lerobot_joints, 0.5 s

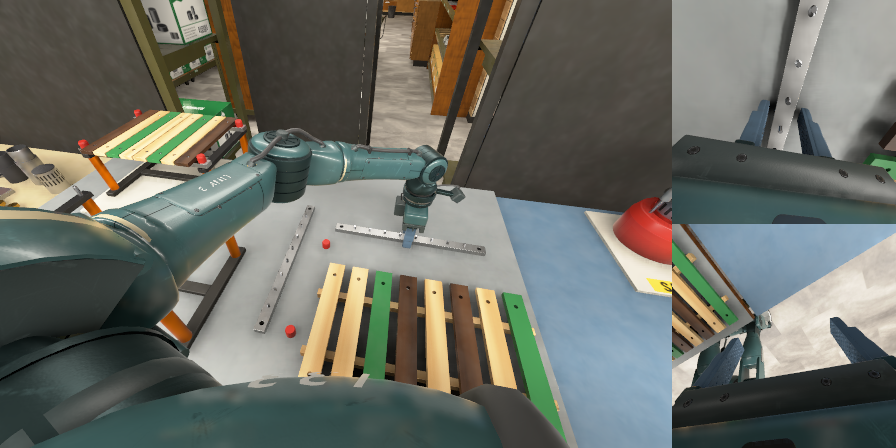R joints -9 99 26 121 -73 99 -145, 329 -378 260, 0 0 -100, 0 -100 0, 110. L joints 79 13 -98 50 89 -75 -35, 591 112 15, 0 0 -100, -96 -29 0, 37. Torso joints 386. Base. Head 30 45. Camera 100 40 517, 62 35 -70, 49 -87 0
{"right_j1.pos": -9.1, "right_j2.pos": 99.4, "right_j3.pos": 25.6, "right_j4.pos": 121.2, "right_j5.pos": -73.4, "right_j6.pos": 98.9, "right_j7.pos": -144.6, "right_grip.pos": 100, "left_j1.pos": 79.1, "left_j2.pos": 12.6, "left_j3.pos": -98.1, "left_j4.pos": 49.9, "left_j5.pos": 88.6, "left_j6.pos": -74.9, "left_j7.pos": -35.1, "left_grip.pos": 34, "t1.pos": 385.8, "forward.pos": 0.0, "left.pos": 0.0, "turn_left.pos": 0.0, "pan.pos": 29.6, "tilt.pos": 44.7}

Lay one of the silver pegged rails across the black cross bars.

{"right_j1.pos": -9.1, "right_j2.pos": 99.4, "right_j3.pos": 25.6, "right_j4.pos": 121.2, "right_j5.pos": -73.4, "right_j6.pos": 98.9, "right_j7.pos": -144.6, "right_grip.pos": 100, "left_j1.pos": 79.1, "left_j2.pos": 12.6, "left_j3.pos": -98.1, "left_j4.pos": 49.9, "left_j5.pos": 88.6, "left_j6.pos": -74.9, "left_j7.pos": -35.1, "left_grip.pos": 0, "t1.pos": 385.8, "forward.pos": -0.1, "left.pos": 0.0, "turn_left.pos": 0.0, "pan.pos": 29.6, "tilt.pos": 44.7}
